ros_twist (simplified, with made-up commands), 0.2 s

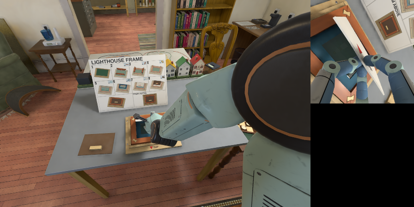R 452 145 118, 72 6 -69, 36 -88 31, 0, tips 0 -7 146, 9 6 147, -6 3 146. Base. Camera 53 196 659, 69 -11 -72, -17 -99 0

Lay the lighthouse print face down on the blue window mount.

twist: {linear: {x: 0.006, y: -0.008, z: -0.010}, angular: {x: 0.00, y: 0.00, z: 0.00}}
gripper: {position: 0.000}
thumb: {thumb_x: 0.000, thumb_y: 0.000, thumb_z: 0.000}
index: {index_x: 0.000, index_y: 0.000, index_z: 0.000}
middle: {middle_x: 0.000, middle_y: 0.000, middle_z: 0.000}
cmd_vel: {linear: {x: 0.000, y: 0.000}, angular: {z: 0.00}}
